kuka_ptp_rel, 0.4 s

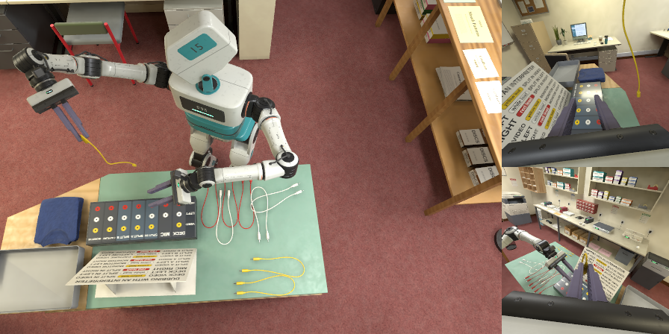R joints 135 38 -77 48 -52 91 -24, 524 -202 577, 47 73 -50, 84 -54 0, 10. L joints 111 38 -96 99 -76 34 4, 572 -22 267, 46 -74 -50, -85 -53 0, 44. Torso joints 355. Base. Camera 780 437 1507, -35 -11 -93, -36 93 2

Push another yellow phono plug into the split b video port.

R: PTP_REL {A1 0.08, A2 0.13, A3 0.03, A4 0.24, A5 0.01, A6 -0.02, A7 0.14}
R: GRIP(0.0)
L: PTP_REL {A1 0.12, A2 0.08, A3 -0.03, A4 0.19, A5 -0.11, A6 -0.02, A7 0.19}
SET_base({forward 0.4, left 0.0, turn_left 0.00})
